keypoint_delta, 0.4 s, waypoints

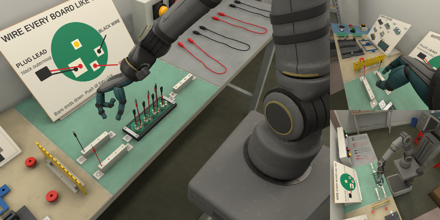R -158 485 439, -8 88 -48, -99 -1 15, 13, tips 12 21 105, 12 57 105, 6 37 62. Base. Camera 635, -3 73 68, 100 4 0

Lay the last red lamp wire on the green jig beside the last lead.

R463533450504500499495500500t500500500i500501501m500500499 B500500500
